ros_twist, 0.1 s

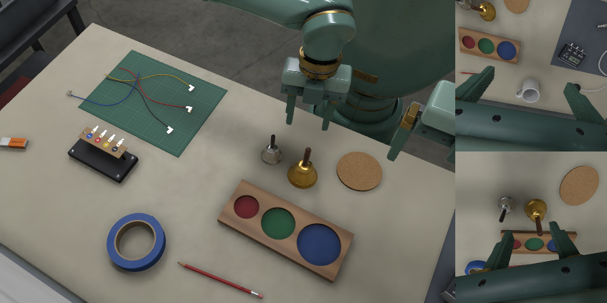R 426 -42 150, 18 5 -98, -29 96 0, 56. L 542 171 328, 0 0 -100, 0 100 0, 110. Camera 876 82 788, -42 -30 -86, -50 86 -5

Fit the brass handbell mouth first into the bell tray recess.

right_twist: {linear: {x: -0.020, y: 0.026, z: -0.064}, angular: {x: -0.02, y: -0.13, z: 0.12}}
right_gripper: {position: 0.056}
left_twist: {linear: {x: 0.000, y: -0.001, z: 0.000}, angular: {x: 0.00, y: 0.00, z: 0.00}}
left_gripper: {position: 0.110}
